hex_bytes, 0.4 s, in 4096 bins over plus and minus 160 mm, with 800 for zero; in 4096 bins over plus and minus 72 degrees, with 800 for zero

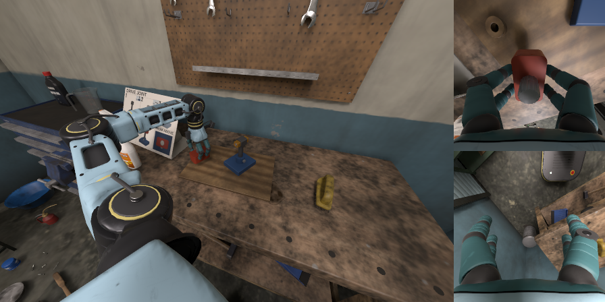R 423 198 -219, 0 100 0, -63 0 78, 112, tips 19 -66 131, 19 66 131, -19 66 131, -19 -66 131. L -124 428 535, 0 100 0, 66 0 -75, 41, tips 18 28 130, 19 -29 131, -19 -29 131, -19 28 131. Base. Head 51 38. Camera 515, 0 62 79, 100 0 0

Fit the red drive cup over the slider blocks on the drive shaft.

7FD8048008008008000008008008008008008008008008008008008008AE89E44F800800800C32800800800800800800800800800800800800800800800800800
